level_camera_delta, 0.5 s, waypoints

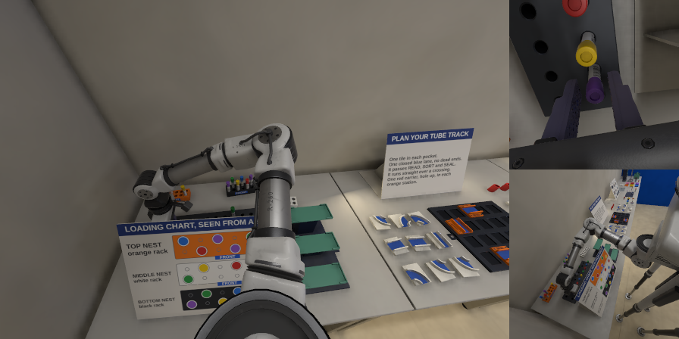R -294 589 336, -1 100 -1, 17 -1 -99, 28. Base. Camera 1466, 0 67 74, 100 0 0

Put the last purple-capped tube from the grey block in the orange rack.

R500491500500500500483 B500500500
